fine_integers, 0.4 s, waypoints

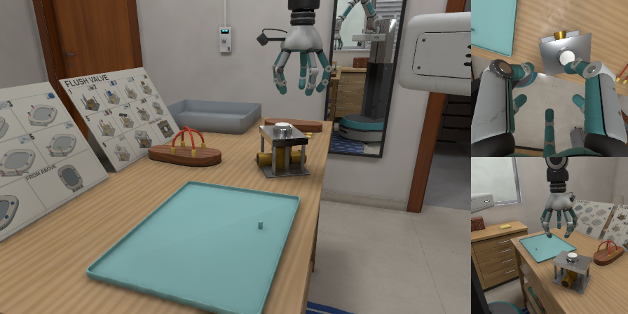R 558 -53 249, 0 0 -100, -4 -100 0, 90, tips 0 -53 147, 50 -16 147, 31 43 146, -31 43 146, -50 -16 147. Base. Camera -31 593 372, 75 -56 -35, -60 -80 -1
55776,-5285,24869,-31403,615,-20,8989,0,-5282,14670,4970,-1645,14693,3127,4288,14649,-3105,4287,14636,-4991,-1639,14663,0,0,0

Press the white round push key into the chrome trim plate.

done
